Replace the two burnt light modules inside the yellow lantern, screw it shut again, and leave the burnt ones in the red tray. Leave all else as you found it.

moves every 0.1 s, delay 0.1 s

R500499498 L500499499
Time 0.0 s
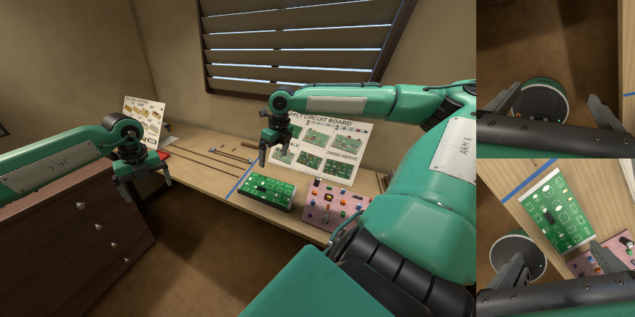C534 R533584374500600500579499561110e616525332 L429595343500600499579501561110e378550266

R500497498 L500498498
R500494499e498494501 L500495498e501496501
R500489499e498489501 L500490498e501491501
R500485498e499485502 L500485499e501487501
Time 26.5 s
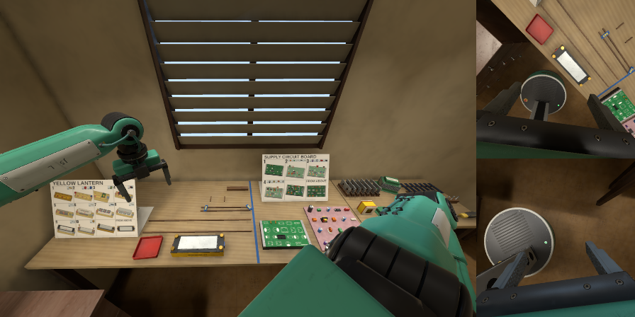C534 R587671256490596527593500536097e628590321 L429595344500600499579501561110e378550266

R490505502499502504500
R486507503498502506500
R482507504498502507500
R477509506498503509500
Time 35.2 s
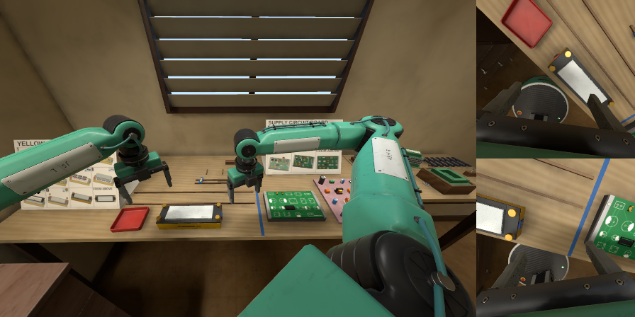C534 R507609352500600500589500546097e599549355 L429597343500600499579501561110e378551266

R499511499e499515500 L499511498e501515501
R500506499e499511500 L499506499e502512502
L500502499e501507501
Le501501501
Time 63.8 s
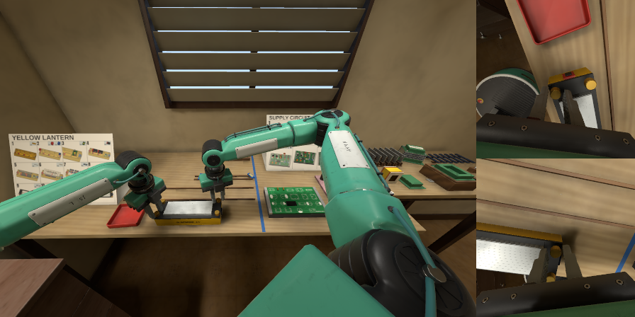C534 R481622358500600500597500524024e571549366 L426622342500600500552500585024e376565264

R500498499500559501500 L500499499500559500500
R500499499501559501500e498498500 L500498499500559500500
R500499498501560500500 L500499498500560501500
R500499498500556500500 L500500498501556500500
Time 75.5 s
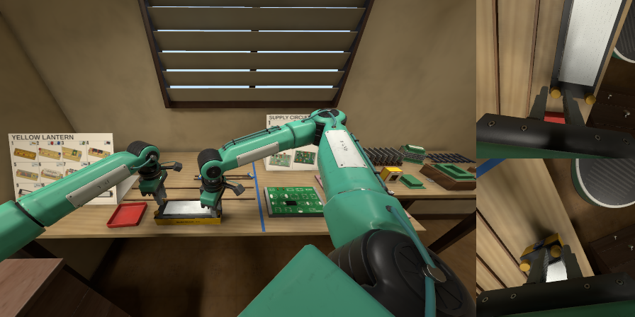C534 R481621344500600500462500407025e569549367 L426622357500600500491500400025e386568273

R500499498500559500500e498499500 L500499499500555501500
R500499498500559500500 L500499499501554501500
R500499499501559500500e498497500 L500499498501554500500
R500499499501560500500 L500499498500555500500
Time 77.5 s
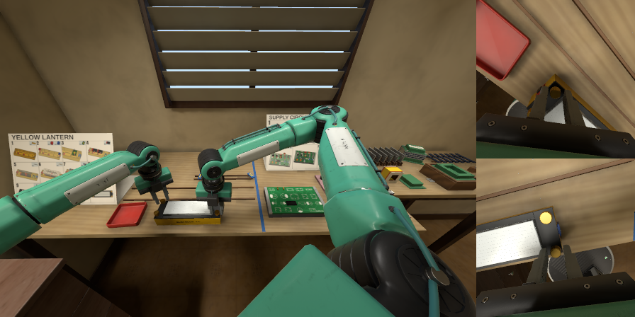C534 R481621344500600500599500485025e569546366 L426622357500600500587500549025e385564273

R499499499500559500500 L500499498501555500500
R500499499500556500500e498498500 L500499498501551500500
R500499498501535500500 L500499499500531501500
R500498498501512500500 L500499499500511501500
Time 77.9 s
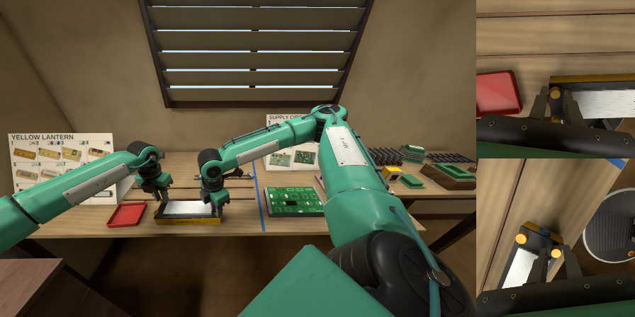C534 R481621344500600499556500417025e568545366 L426622357500600500597500476025e385564272

L500499498500502500500
hold
hold
L500499499
R500499499500500500489 L500499499500500500489
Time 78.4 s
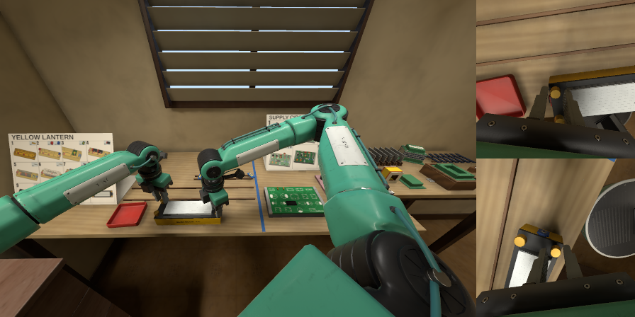C534 R481621344500600500553500415025e568545366 L426622357500600500596500472025e385564273

hold
hold
hold
R500500499500487500500 L500499499500486500500
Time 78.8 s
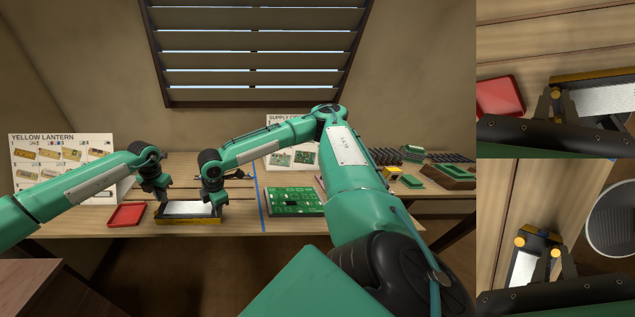C534 R481621344500600500552500415017e568545366 L426622357500600500596500472016e385564273

R500500499500463500496 L500499499500463500496
R500499499500446500500e498502500 L500499499500447500500
R500499499500440500500 L500499499500441500500
R500499499500440500500 L500499499501440499500
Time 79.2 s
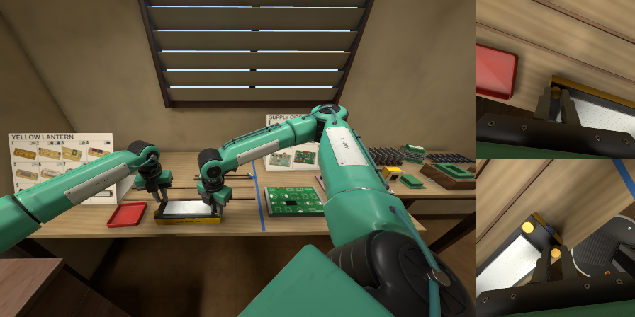C534 R481621344500600500591500458017e568545367 L426622357500600499596500529016e386564273

R500499499500441500500e497501500 L500499499501440499500
R499500499500441500500 L500499499500440500500
R499499499500440500500 L500499499500440500500
R500499499500440500500e497501500 L500499499500441499500
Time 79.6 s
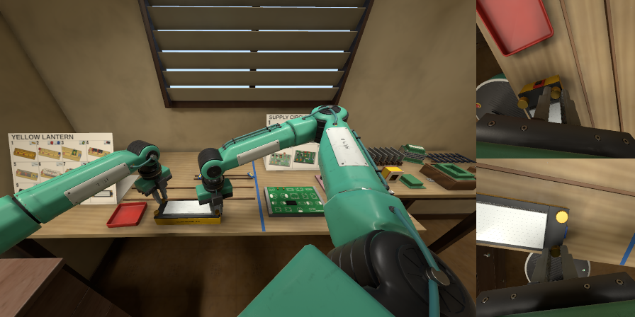C534 R481621344500600500590500544017e569546367 L426622357499600500536501593016e386564273

R500500499500440500500 L501499499501441499500
R500500499500441500500 L500499499501441500500
R500499499500441500500e496501500 L500499499500440500500
R500499499500440500500 L500499499500440499500
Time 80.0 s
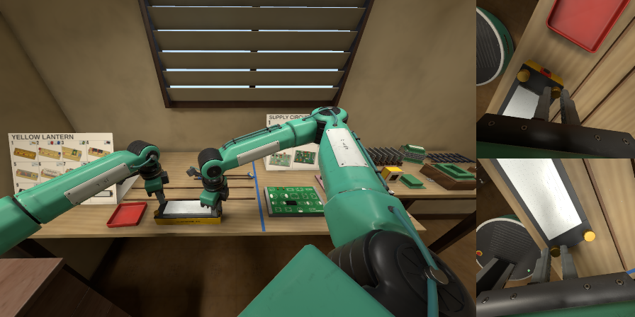C534 R481621344500600500521501598017e569547367 L426622357500600500450500587016e385565273

R500500499500441500500 L500499499500441499500
R500499499500441500500e497501500 L500499499500441500500
R500499499500440500500 L500499499500440500500
R499499499500440500500 L500499499500440500500
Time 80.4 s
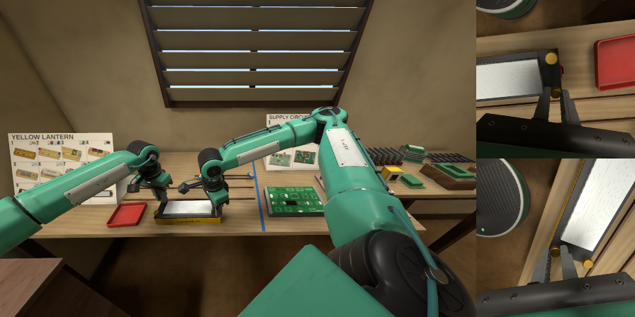C534 R481621344500600499437500577017e569547367 L426621357500600500401500515016e385565273

R499499499500441500500e498502501 L500499499500441500500
R500499499500440500500 L500499499500441500500e502506501
R500499499501440500500 L500499499500440500500
R500499499501440500500e497500500 L500499499500440500500
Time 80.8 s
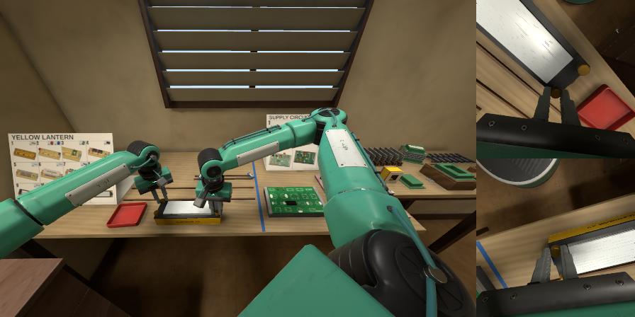C534 R481621344500600499400500499017e569548367 L426622357500600500426500432016e386566273

R500499499500440500500 L500499499500440500500
R500499498500441500500 L500499499500440500500
R500499498500441500500e497501500 L500499499500440499500
R500499498500440500500 L500499499501440499500
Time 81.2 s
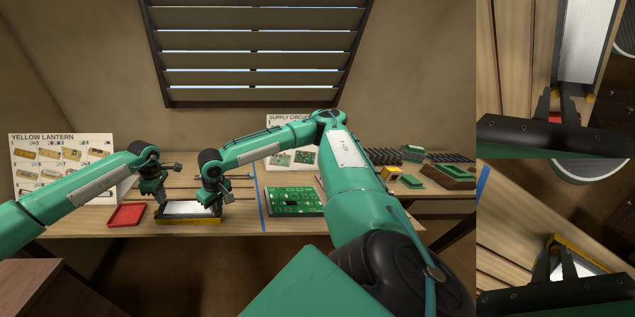C534 R481621344500600500438500421017e569549367 L426622357500600500507500400016e386568273

R500499498500440499500 L500499499500440500500
R500499499500454499510e499501501 L500499499500454500510
R500499499500477500508 L500499499500478500508
hold
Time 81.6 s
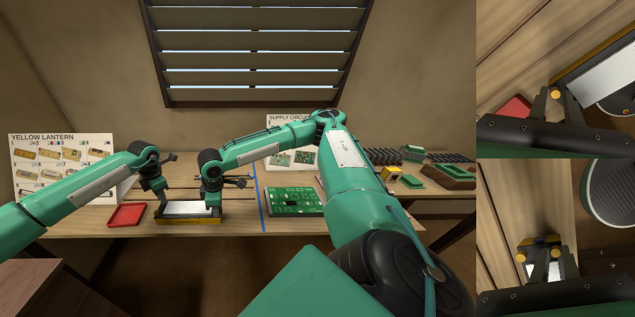C534 R482621344500600500508500400027e569549367 L426622357500600500573500432025e386569273

hold
R499499499500514500500 L500499498500514500500
R499499498500538500500e497498500 L500499498501537500500
R500499498500554500500 L500499499501553500500
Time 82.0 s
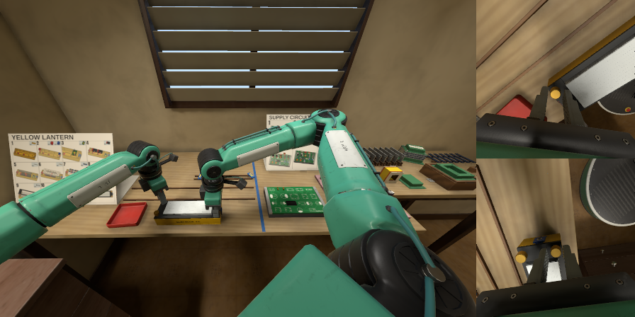C534 R481621344500600500494500400025e569549367 L426622357500600500562500422024e386569273

R500499499500559500500 L500499499500559500500
R500499499500560500500e500500501 L500498499500560500500
R500500499501559500500 L500499498500560501500
R500500498501559500500e497497500 L499499498501559501500
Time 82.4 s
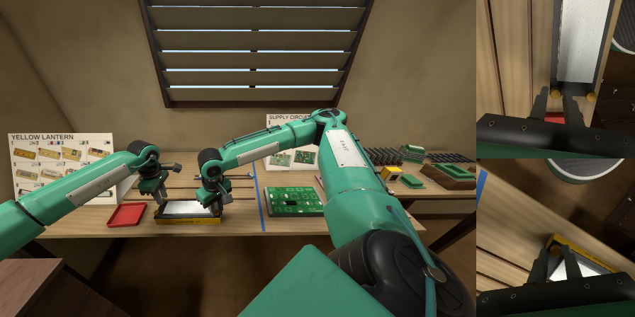C534 R481621344500600500419499441025e569549367 L426622357500600500480500402024e386568273

R500499498500560500500 L500500499501560500500
R500498499500560500500 L500499499500560500500
R500499500500560500500e497499500 L500499499500560500500
R500500499500559500500 L500499499500559500500
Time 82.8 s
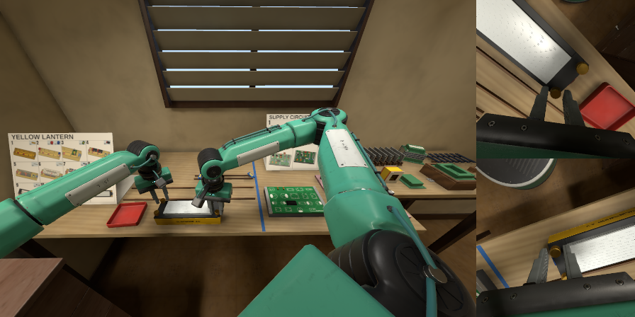C534 R481621344500600500404500526025e569548367 L426622357500600500411500455024e386566273

R500499498500559500500 L500499498501559500500
R500499499501559500500e497497500 L500499498501559500500
R500499499501560500500 L500499498500560501500
R500498499500560500500 L499499499500560501500
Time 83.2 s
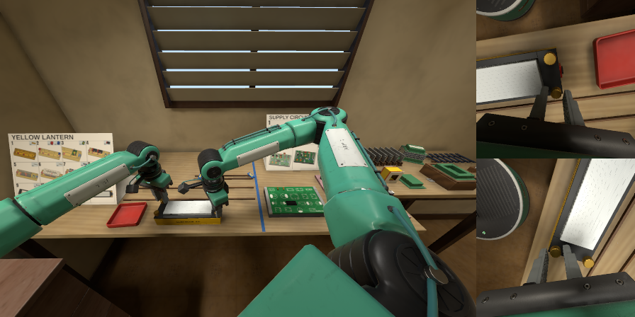C534 R481621344500600500460500592025e569547367 L426622357500600500409500541024e385566273

R500499499500560500500e500500501 L500499499500559500500
R500499499500559500500 L500499499500559500500
R500499498500559500500e498498500 L500499499501560500500
R500499499500560500500 L500499499501560500500
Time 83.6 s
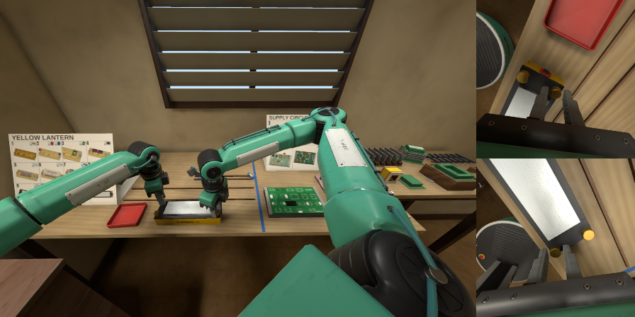C534 R481622344500600500547500588025e569547367 L426622357500600500476500597024e386565273

R499499499500559500500e498498500 L500498498500559500500
R500500499500559500500 L500499499500559501500
R500499499501559500500 L500499499500559500500
R500499498501560500500e500499501 L500499499500559500500
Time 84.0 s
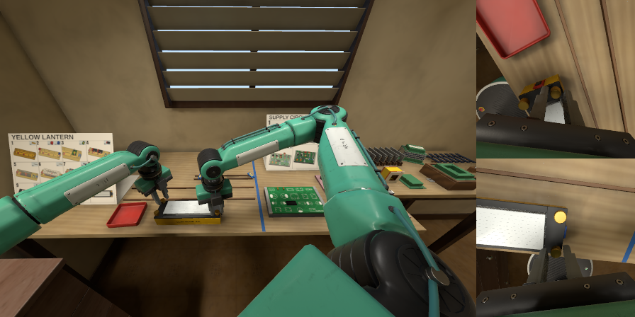C534 R481621344500600500598500519025e568546367 L426622357500600500560500580024e385564273

R500499498500560501500 L499499498500560500500
R500499499500559501500e498498499 L500499498500560501500
R500499499500559500500 L500500499500559501500
R500499499501546500500 L500499499500546500500
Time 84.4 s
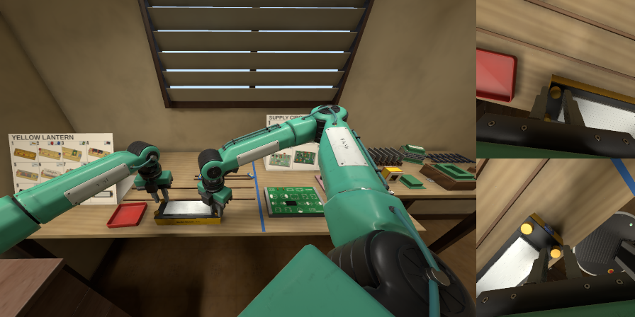C534 R481621344500600499576500435025e569546367 L426622357500600500600500502024e385564273

R500499499501522500500 L500499498500522500500
R500499499500506500500
L500499499
hold
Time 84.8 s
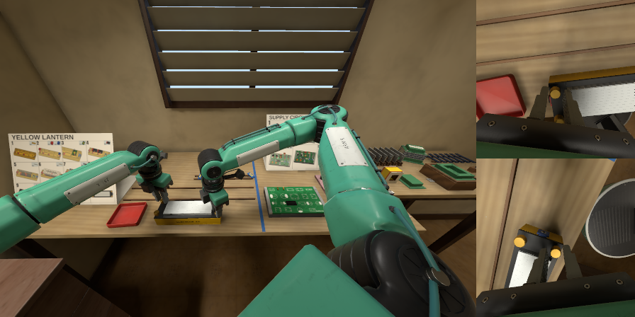C534 R482621344500600500552500415025e568546367 L426622357500600500596500472024e385564273

hold
R499499498500500500489 L500499498500500500490
hold
L500499499500500500496
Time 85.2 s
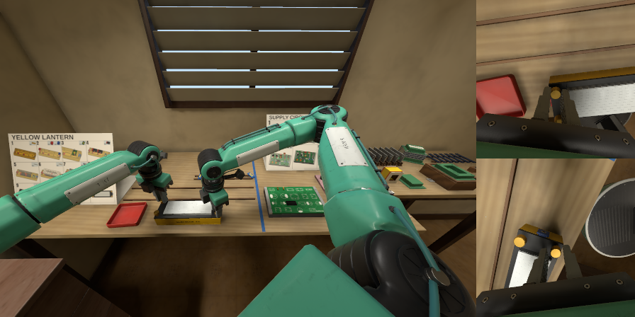C534 R481621344500600499552500415017e568546366 L426622357500600500596500472017e386564273

hold
R500498499500496500500 L500499499501496499500
R500498499500475500496e499498500 L500499499501476499500
R500499499500452500500 L500499498500453500500
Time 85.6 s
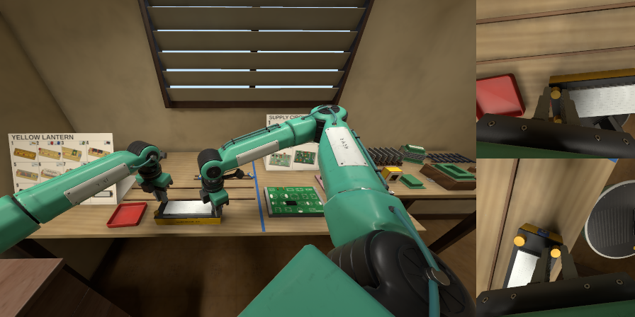C534 R481621344500600499558499419017e568546367 L426622357500600500598500479016e385564273

R500499499500442500500 L500499498500442500500
R500498499500441500500e498500500 L500499499500441499500
R500498499500441500500 L500499499500441499500
R500499499500441500500 L500499499500440499500
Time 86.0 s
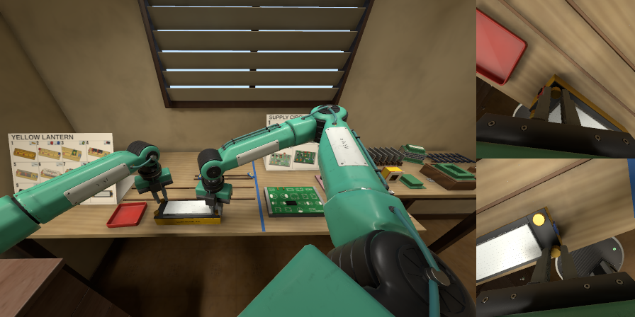C534 R481621344500600500600500490017e568546367 L426622357500600500581500559016e385564273

R500498499500440500500e500503501 L500499499500440500500
R499498499500440500500 L500499499500441500500
R499499499500440500500e497499500 L500499498500440500500
R499499499500441500500 L500499498501440499500
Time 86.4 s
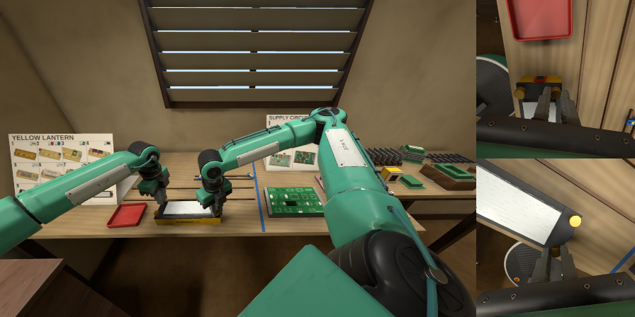C534 R481622344500600500569500572017e569547367 L426622357500600499504501600016e386565273

R499498499500441500500 L500499499501441499500
R499498499500440500500e500502501 L500499499500441500500
R499499499500440500500 L500499499500440500500
R499499498500441500500e500500501 L500499499500440499500
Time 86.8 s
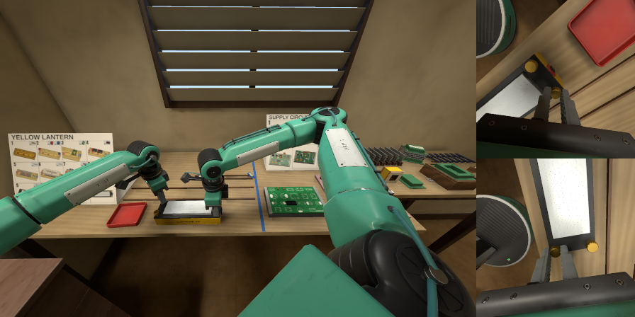C534 R482621344500600500487500599017e569547367 L426622357500600500424500565016e385565273

R499498498500441500500 L500499499500441499500
R499498498500440500500e498499500 L500499499500441500500
R499499499500440500500 L500499499500440500500
R500499499500440500500 L500499499500440500500
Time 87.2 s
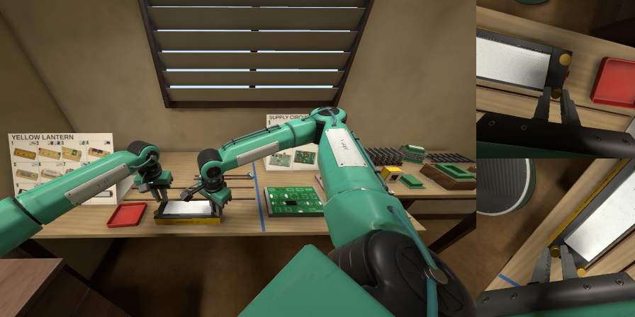C534 R481621344500600500415500552017e568547367 L426622357500600500402500482016e385565273

R500498499500441500500e499501500 L500499499500441500500
R500499499500441500500 L500499499500440500500e501508499
R500499499500440500500 L500499498501440500500
R500498499500440500500 L500499498500440499500
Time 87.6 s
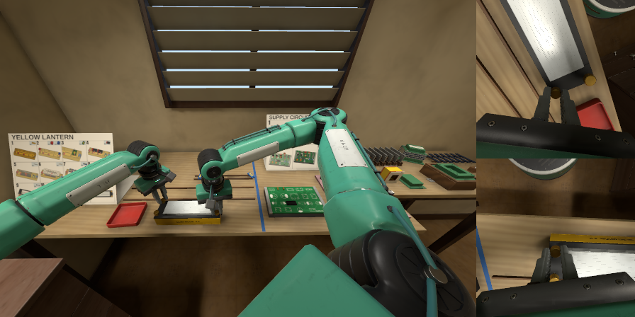C534 R481621344500600500406500466017e569547367 L426622357500600500453500412016e386567273

R500498499500440500500e498501500 L500499499500440499500
R500498498500440500500 L500499499500441500500
R500498498500440500500 L500499499500441500500
R500498499500445499510e499500501 L500499499500444499510
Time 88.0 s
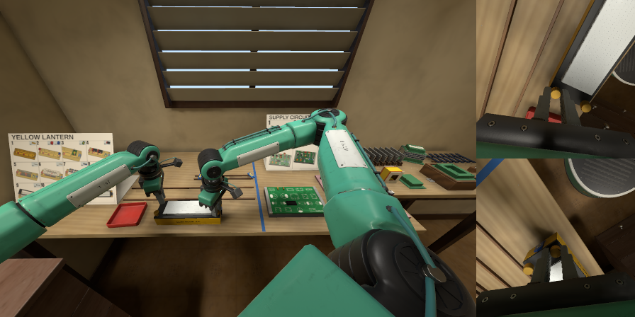C534 R481621344499600500468500405017e569548367 L426622357500600500540500408016e386569273

R500498499500466499508 L500499499500465499509
R500499498500488500500 L500499498500488500500
hold
R500499499500504500500 L500499499500504500500
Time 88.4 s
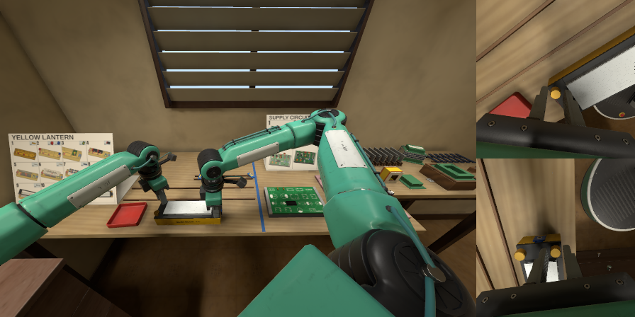C534 R481621344500600500510500400025e569549367 L426622357500600500574500433025e386570273

R500499499500525500500 L500499499500525500500
R500499499500547500500e498499500 L500499499500548500500
R500499499500558500500 L500499498500558500500
R499499499501560500500e497497500 L500499498501559500500
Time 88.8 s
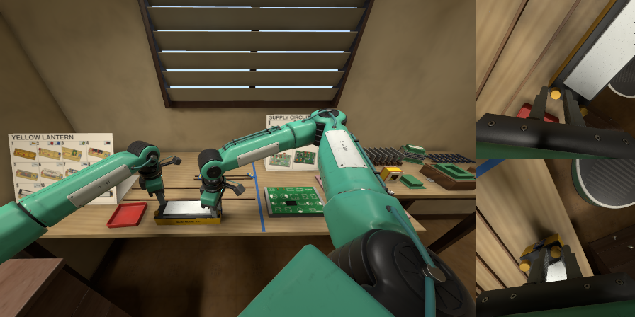C534 R481621344500600500464500407025e569549367 L426622357500600500535500406025e386569273

R500499499501560500500 L500499499501560500500
R500498498500559500500 L499498499500560501500
R500499499500559500500e500499501 L500498499500559501500
R500500499500560500500 L500499498500559500500
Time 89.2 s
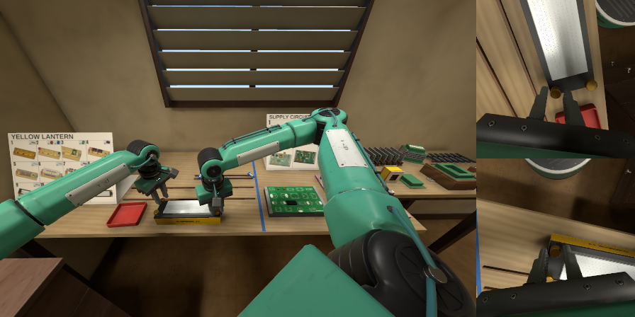C534 R481620344500600500404500471025e569548367 L426621357500600500448499414025e386567273

R500499499500560500500e498498500 L500500498501560500500
R500499498500559500500 L500500499501560500500
R500499498501559500500 L500499499500559500500
R500499499501560500500e497498500 L500498499500559500500
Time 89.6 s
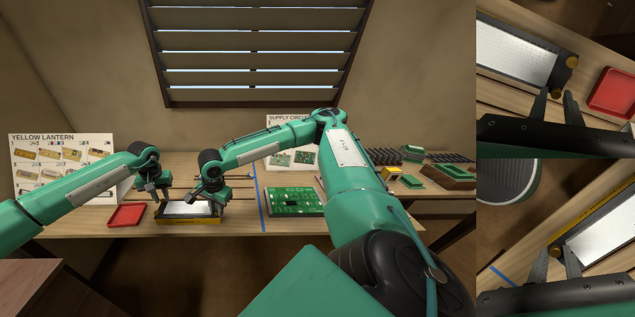C534 R481621344499600500417500556025e569548367 L426622357500600500401500487025e385567273

R500499499500560500500 L500499499500560500500
R500499499500560500500 L500499498501560500500
R500499499500560500500e497498500 L500499498501560500500
R500499499500559500500 L499499499500559501500
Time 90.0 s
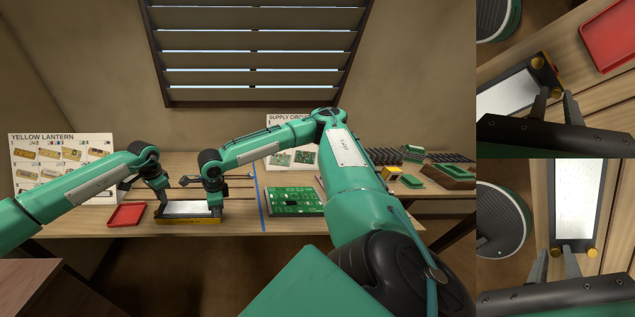C534 R481621344500600500493500600025e569547367 L426622357500600500428500569025e385566273

R500499499500559500500 L499499499500559501500
R500500499500560500500e500500501 L500499499500560500500
R500499499500560500500 L500499499500560500500
R500498498501559500500e498498500 L500499498500560500500
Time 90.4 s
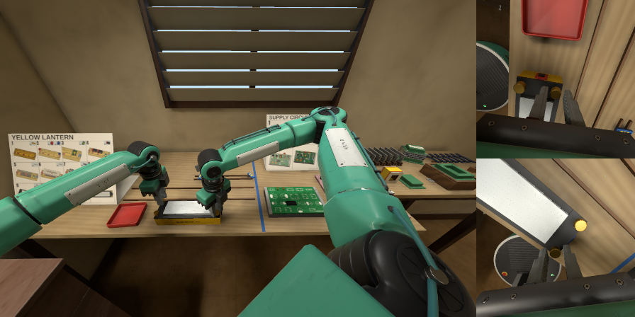C534 R481621344500600500573500568025e568547367 L426622357500600500509500600025e385565273

R500499498501559500500 L500499498500559500500
R499499499500560501500e500499500 L500498499501559500500
R500499499500560501500 L500498499501560500500
R500499499500560500500e498498500 L500499499500560501500
